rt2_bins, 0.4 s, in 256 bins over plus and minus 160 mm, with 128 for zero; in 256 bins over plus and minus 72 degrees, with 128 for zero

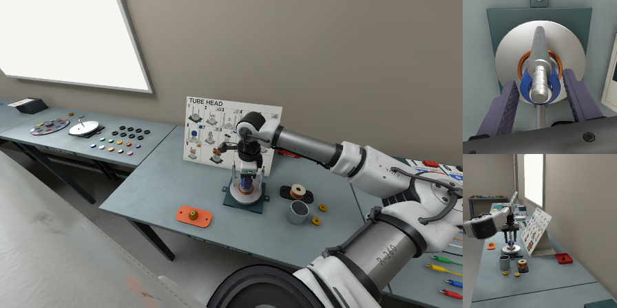R 578 159 96, 0 0 -100, 90 44 0, 49. Base. Camera 243 39 545, 65 35 -68, 47 -88 0

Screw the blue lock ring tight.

0 127 127 128 128 128 183 141 128 128 128
